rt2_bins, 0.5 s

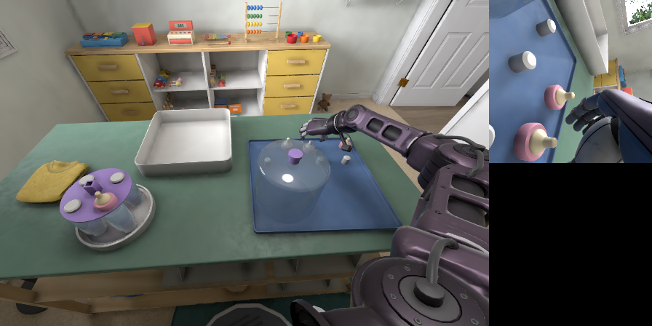R 541 -497 70, 37 -33 -87, 67 75 0, 51, tips 13 7 104, 18 71 105, 3 71 106, -11 71 102, -23 73 92. Base. Head -24 47. Camera 123 -35 545, 62 -27 -73, -40 -92 0

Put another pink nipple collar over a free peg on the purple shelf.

0 128 128 92 128 128 128 93 128 128 128 128 128 128 128 128 128 128 128 128 128 128 128 128 128 128 128 128
